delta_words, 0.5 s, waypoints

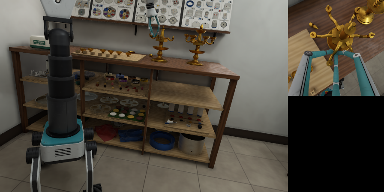R 84 15 1536, 26 95 18, 35 8 -93, 4, tips 0 -17 198, 3 3 200, -4 3 199. Base. Camera 1016, 3 33 94, 100 -10 0

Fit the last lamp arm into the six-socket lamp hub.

R left 1 down 1 near 2 tipnear 2 tipleft 1 open 13t500518493i475485487m522486488
